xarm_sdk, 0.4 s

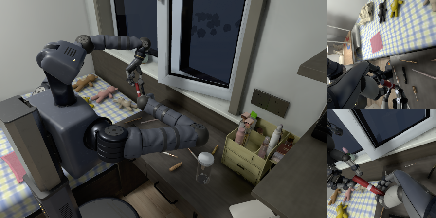R 497 73 209, 11 87 -47, 96 -22 -17, 12, tips 16 31 124, 25 58 126, 6 58 125, -10 43 56, -22 42 51. L 518 124 281, -26 -51 -82, 52 -79 33, 18, tips 15 -29 124, 24 -63 126, 7 -63 126, -10 -40 66, -22 -39 59. Base. Camera -239 -703 880, 63 52 -57, 64 -77 0
right.set_servo_cartesian([497.3, 73.4, 208.8, -159.9, -59.8, 59.7])
right.set_gripper_position(103)
right.move_thumb(15.6, 30.9, 124.4)
right.move_index(24.6, 57.5, 125.9)
right.move_middle(6.4, 57.6, 125.2)
right.move_ring(-9.9, 43.4, 55.7)
right.move_little(-21.7, 41.7, 50.8)
left.set_servo_cartesian([518.4, 123.8, 280.7, 158.2, 28.0, 22.8])
left.set_gripper_position(163)
left.move_thumb(15.1, -29.4, 124.3)
left.move_index(23.6, -62.8, 125.6)
left.move_middle(6.7, -62.7, 125.5)
left.move_ring(-9.5, -40.1, 65.6)
left.move_little(-21.5, -39.1, 59.3)
base.move(0.0, 0.0, 0.0)

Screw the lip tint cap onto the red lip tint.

right.set_servo_cartesian([497.2, 73.4, 209.0, -159.8, -59.8, 59.6])
right.set_gripper_position(0)
right.move_thumb(16.3, 48.0, 119.3)
right.move_index(22.4, 48.8, 122.1)
right.move_middle(5.8, 51.1, 122.3)
right.move_ring(-10.1, 43.6, 55.5)
right.move_little(-21.1, 40.9, 51.4)
left.set_servo_cartesian([518.4, 123.6, 280.7, 158.2, 28.0, 22.8])
left.set_gripper_position(0)
left.move_thumb(15.1, -34.5, 124.3)
left.move_index(23.6, -55.3, 125.6)
left.move_middle(6.7, -54.9, 125.6)
left.move_ring(-9.6, -40.2, 65.6)
left.move_little(-21.4, -39.1, 59.4)
base.move(0.1, 0.0, 0.0)
